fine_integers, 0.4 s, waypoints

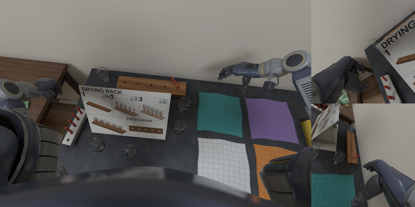R 494 -309 252, 0 -1 -100, 57 82 0, 96, tips 15 -12 123, 21 106 124, 4 106 125, -13 107 122, -28 104 102. L 356 482 235, -4 9 -100, -100 -7 4, 14, tips 15 -27 124, 15 -68 126, 6 -44 74, -10 -40 66, -21 -39 60. Base. Head 6 64. Camera 95 7 801, 43 4 -90, 10 -99 0
49440,-30910,25190,9403,29938,-96,9600,1501,-1207,12306,2110,10568,12423,398,10635,12531,-1251,10672,12161,-2812,10438,10221,35617,48177,23529,-22651,21243,1435,1388,1461,-2698,12413,1501,-6812,12571,617,-4362,7436,-995,-4032,6618,-2141,-3925,5957,0,0,0,1007,11201

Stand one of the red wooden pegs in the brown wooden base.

49397,-31023,25181,9409,29941,-82,9600,1492,-1200,12307,2112,10562,12425,393,10631,12533,-1256,10666,12164,-2816,10434,10224,24893,47670,22714,-26819,15492,2403,1378,1455,-2630,12410,1528,-6862,12581,613,-4367,7374,-997,-4032,6623,-2113,-3928,5965,-24,18,2,1007,11189
